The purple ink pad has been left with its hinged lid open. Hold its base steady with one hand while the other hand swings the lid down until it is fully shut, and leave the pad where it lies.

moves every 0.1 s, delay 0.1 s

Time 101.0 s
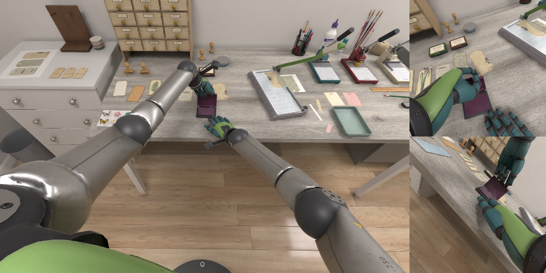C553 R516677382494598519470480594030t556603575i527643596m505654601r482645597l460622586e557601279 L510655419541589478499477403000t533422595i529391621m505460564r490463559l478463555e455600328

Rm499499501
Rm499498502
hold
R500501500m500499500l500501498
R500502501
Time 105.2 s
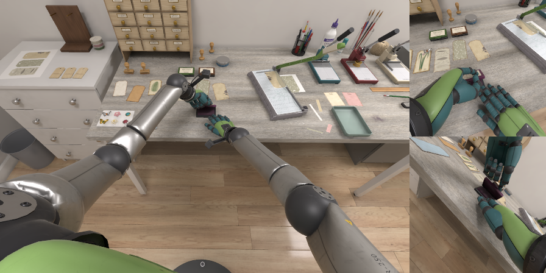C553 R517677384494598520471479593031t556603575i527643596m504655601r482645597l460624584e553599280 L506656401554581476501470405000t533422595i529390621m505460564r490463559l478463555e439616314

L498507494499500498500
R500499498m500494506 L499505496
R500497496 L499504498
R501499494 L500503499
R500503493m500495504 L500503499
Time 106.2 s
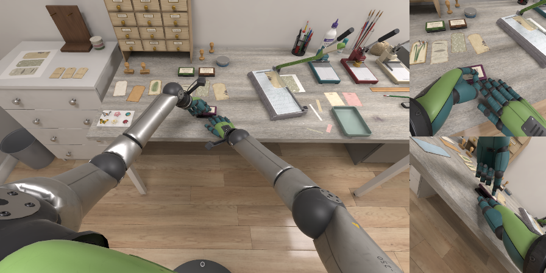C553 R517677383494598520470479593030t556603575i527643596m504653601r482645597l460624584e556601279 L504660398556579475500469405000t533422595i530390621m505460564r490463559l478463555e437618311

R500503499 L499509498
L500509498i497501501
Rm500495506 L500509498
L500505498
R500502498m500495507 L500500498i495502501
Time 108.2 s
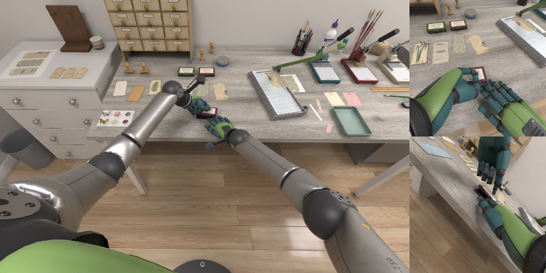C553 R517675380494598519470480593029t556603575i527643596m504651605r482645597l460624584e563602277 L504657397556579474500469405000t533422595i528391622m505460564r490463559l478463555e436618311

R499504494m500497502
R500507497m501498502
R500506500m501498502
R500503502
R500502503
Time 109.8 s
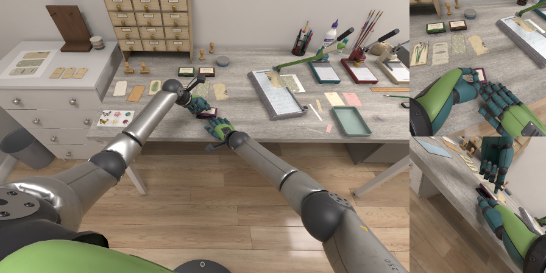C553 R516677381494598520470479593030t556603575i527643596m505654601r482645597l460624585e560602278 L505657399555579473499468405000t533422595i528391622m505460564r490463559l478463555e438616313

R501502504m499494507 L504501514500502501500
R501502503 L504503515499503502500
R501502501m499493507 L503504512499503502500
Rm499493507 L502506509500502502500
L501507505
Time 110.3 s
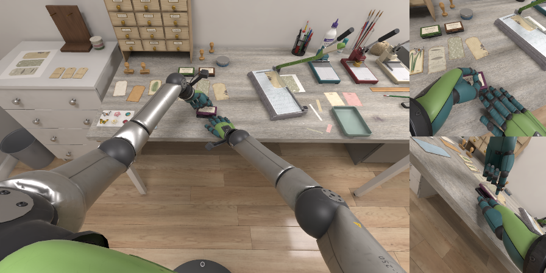C553 R517677382494598520470479593030t556603575i527643596m505654601r482645597l460624585e558600279 L506659405551580469495467406000t533422595i528391622m505460564r490463559l478463555e444611319

L501506503500501501500
L500505502
R501502499 L500503501
hold
Rm499493507
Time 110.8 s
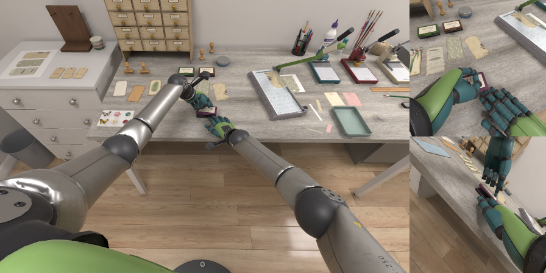C553 R517677382494598520470479593030t556603575i527643596m505653602r482645597l460624585e557600279 L507661406551581469495467406000t533422595i528390622m505460564r490463559l478463555e446610320

hold
Li501500500
Rm499493508
L500500500
L500499499
Rm498493507 L500499498i499500500
L499501498
R501502498 L499503499
R501501498 L500504500
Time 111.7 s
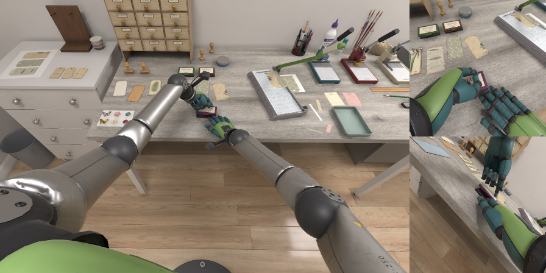C553 R517677382494598520470479593030t556603575i527643596m504653602r482645597l460624585e558600279 L506661405551581469495467406000t533422595i529390622m505460564r490463559l478463555e445611320

R501499499
R501497499m499494506
R501498498
R501500496
R499501494
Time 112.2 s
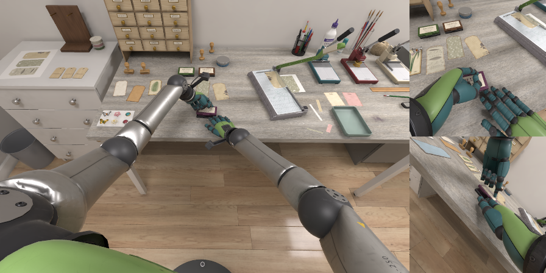C553 R517676382494598519470480593028t556603575i527643596m504649606r482645597l460624585e560601279 L506661405551581470495468405000t533422595i529390621m505460564r490463559l478463555e445611319

R499501493m500501499
R499503494m501504497
R500505497m501505495
R499504500m501503496
R500503503 Li498499499
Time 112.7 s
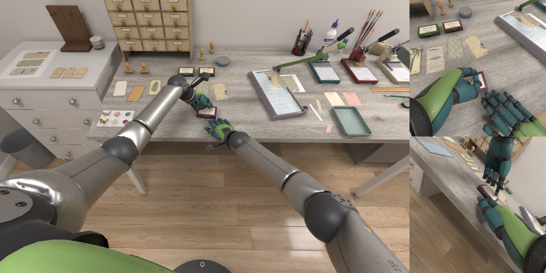C553 R517677379494598518471481594029t556603575i527643596m504652604r482645597l460624585e562602277 L506661405551581470495468405000t533422595i529391622m505460564r490463559l478463555e445611319

R500501504m500501498
R500500504
hold
R500500502m500499502 Li498501500
Li498501501
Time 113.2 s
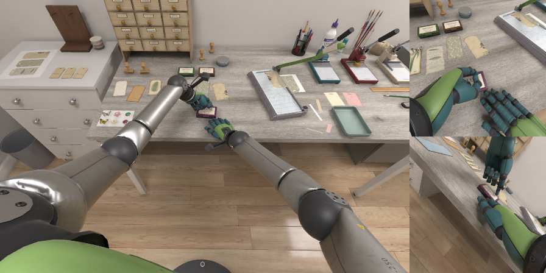C553 R517678380494598518470481594030t556603575i527643596m504653602r482645597l460624585e559601278 L506661405551581470495468406000t533422595i529390621m505460564r490463559l478463555e445611319

Rm500500501
Rm500502498
hold
L500501499
R500499496m499502498 L499496499
R501496491m499502498 L496489499
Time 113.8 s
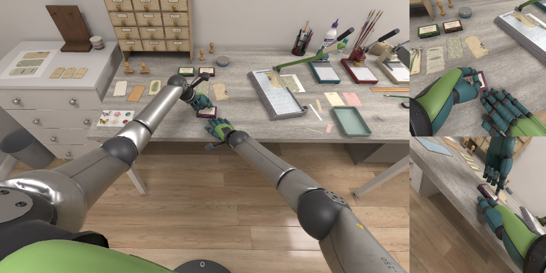C553 R517678380494598518470481594030t556603575i527643596m505653603r482645597l460624585e560602278 L506661405551581470495468406000t533422595i528390621m505460564r490463559l478463555e445611319

R506491484m499500500e533504491 L487479498i501501500
R510486478m500501499 L477473496i501500500e475497499
R515482476 L467473495i501499500
R518479477m501500500 L460478494i501499500
R519479480m500498502 L460483494
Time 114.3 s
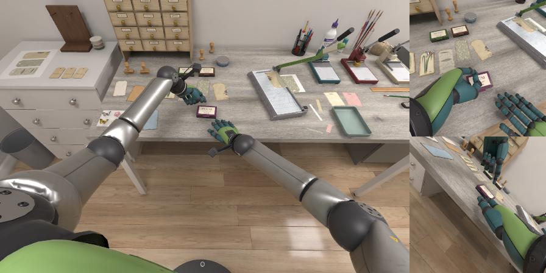C553 R522671370494598519471480594031t556603575i527643596m504655600r482645597l460624585e581604270 L494649403550581470495467406000t533422595i528390621m505460564r490463559l478463555e431610317

R518481483 L464488494
R513486489 L475493496
R509491494 L485496498
R504496497 L493498499
hold
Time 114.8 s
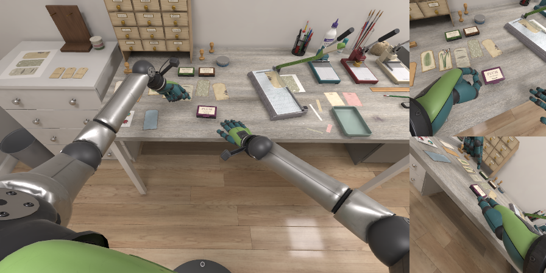C553 R529663363494598519470480594030t556603575i527643596m504653602r482645597l460624585e591602266 L480644401550581469495467406000t533422595i529390621m505460564r490463559l478463555e422610315

hold
hold
hold
hold
hold
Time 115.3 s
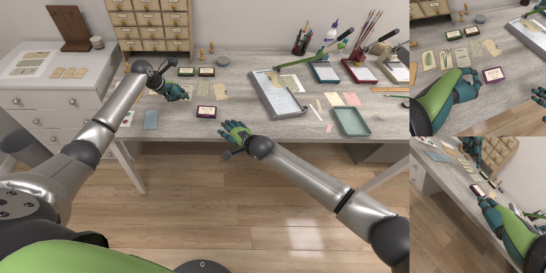C553 R529663363494598518470481594030t556603575i527643596m504653602r482645597l460624585e591602266 L480644401550581469495467406000t533422595i529390621m505460564r490463559l478463555e422610315

hold
hold
hold
hold
hold
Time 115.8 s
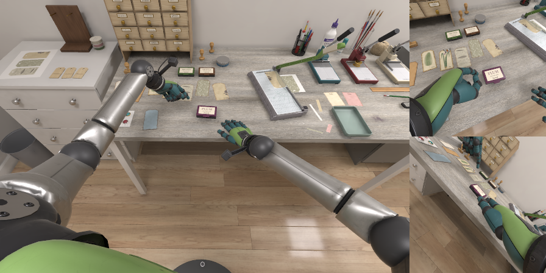C553 R529663363494598518470481594030t556603575i527643596m504653602r482645597l460624585e591602266 L480644401550581469495467406000t533422595i529390621m505460564r490463559l478463555e422610315

done
